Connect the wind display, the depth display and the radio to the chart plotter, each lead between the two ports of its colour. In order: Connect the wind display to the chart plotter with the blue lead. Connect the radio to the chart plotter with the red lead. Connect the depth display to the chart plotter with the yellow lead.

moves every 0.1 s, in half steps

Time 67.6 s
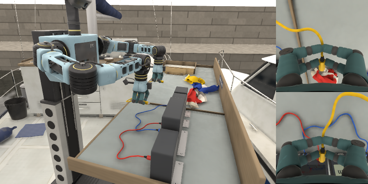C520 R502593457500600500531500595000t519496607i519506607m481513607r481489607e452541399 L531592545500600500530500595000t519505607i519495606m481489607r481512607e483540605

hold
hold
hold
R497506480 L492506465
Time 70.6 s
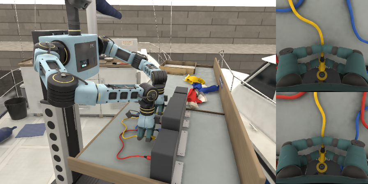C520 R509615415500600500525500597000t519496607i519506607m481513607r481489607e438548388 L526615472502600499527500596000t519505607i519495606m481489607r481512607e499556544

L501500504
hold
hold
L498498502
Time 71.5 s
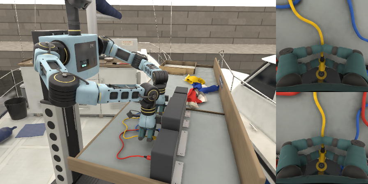C520 R511615415501600499525500597000t519496607i519506607m481513607r481489607e439548388 L528615471502600499527500596000t519505607i519495606m481489607r481512607e499556544

R531498493 L529498491
R535498490 L533498490
R533498490 L531498491
R527498492 L527498494
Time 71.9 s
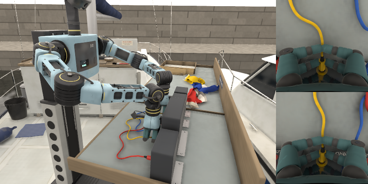C520 R515615414501600499525500597000t519496607i519506607m481513607r481489607e442548391 L532615470501600500526500596000t519505607i519495606m481489607r481512607e499554540

R523498495 L525500494
R519500496 L519502496
R514500497 L514502497
R512498497 L512500497r500477475
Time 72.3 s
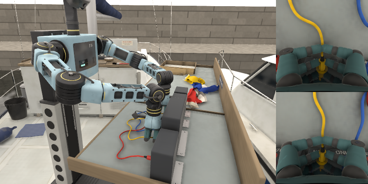C520 R516615413501600499525501597000t519496607i519506607m481513607r481489607e444548393 L533615470502600499526500596000t519505607i519495606m481489607r481512608e498554537

R516498496 L514500497
L516500496
R518498496
L518500496
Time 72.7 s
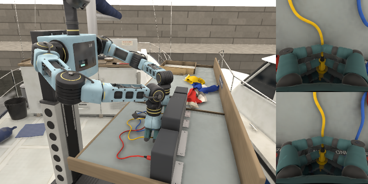C520 R516615413501600499525501597000t519496607i519506607m481513608r481489607e444548393 L533615470502600499526500596000t519505607i519495606m481489607r481512608e498554537

hold
hold
Rr500523475
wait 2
R512500497t500512488i500481479m500478479r500521479 L510500498t500487488i500518481m500520481r500479479
R506500499t500500497i500494493m500490492r500509492 L504500501t500499497i500505494m500509493r500490492
R504500501t500483504i500513503m500507502r500491502 L502500502t500516503i500486504m500491503r500507502
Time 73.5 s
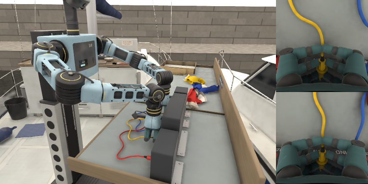C520 R516615413502600499525501597000t519495607i519506607m481513608r481488608e444548392 L533615470502600499526500596000t519506607i519494606m481488607r481513608e499554538

R502500502t500480505i500521505m500515504r500484504 L500500502t500520505i500478506m500484505r500515504
Rt500477505i500524505m500516504r500483504 Lt500522505i500476506m500482505r500516505
R491492504t500489502i500515503r500488503 L491494504t500511502i500486503m500488503r500511503
R481464506i500505501m500504501r500495502 L479464507t500503500i500495501m500496501r500504501
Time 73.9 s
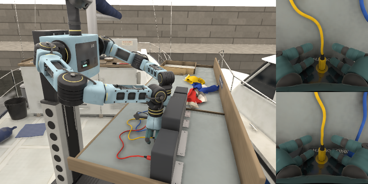C520 R517616413501600499525500597039t519472612i519528612m481527612r481473611e444548392 L534616469501600500526500596039t519528612i519473612m481472612r481527612e499554538

R473434506r500499500 L474434510
R464402506t500501500 L468402512
R456378504t500501500 L461378517
R447360502t500500499 L453362519
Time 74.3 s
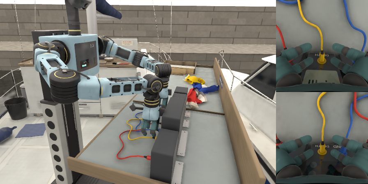C520 R513604414502600499525500597038t519473612i519528612m481528612r481473612e440544388 L530604471502600499527500596039t519528612i519472612m481472612r481528612e501551543

R440352499t500499500e463444465 L450354522
R436352498e464444469 L450352522e518434523
R437354496e467446475 L450354522e519412518
R442366497e471452480 L454366521e516400523
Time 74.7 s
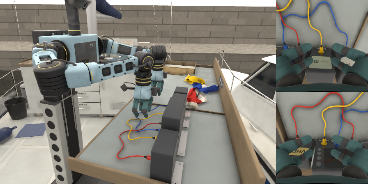C520 R504582414502600499525500597039t519472612i519528612m481528612r481473612e434536383 L523582474502600499527500596039t519528612i519472612m481472612r481528612e504543547

R448380498e485468489 L457380518e510396518
R456398498e486468491 L465398518e504406518
R463416498e488470494 L471414515e500422510
R475442500 L480440511e498446509
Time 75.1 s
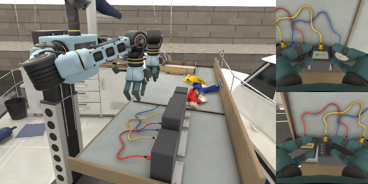C520 R497565413502600499525500597039t519472612i519528612m481528612r481473612e430530381 L517565476502600499527500596039t519528612i519472612m481472612r481528612e505528550

hold
R492486502
hold
hold
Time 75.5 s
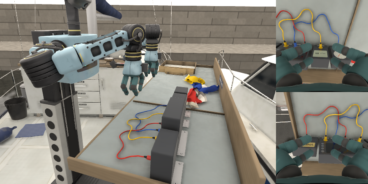C520 R495561413501600499525500597039t519472612i519528612m481528612r481473612e429529380 L516561477501600500527500596039t519528612i519472612m481472612r481528612e505524551

hold
hold
R498498502
hold
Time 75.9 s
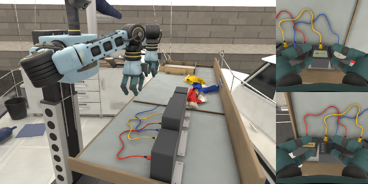C520 R495561413501600499525500597039t519472612i519528612m481528612r481473612e429529380 L516561477501600500527500596039t519528612i519472612m481472612r481528612e505524551

hold
hold
hold
hold
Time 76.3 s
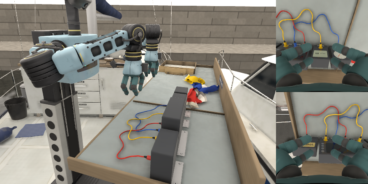C520 R495561413501600499525500597039t519472612i519528612m481528612r481473612e430529380 L516561477501600500527500596039t519528612i519472612m481472612r481528612e505524551

done
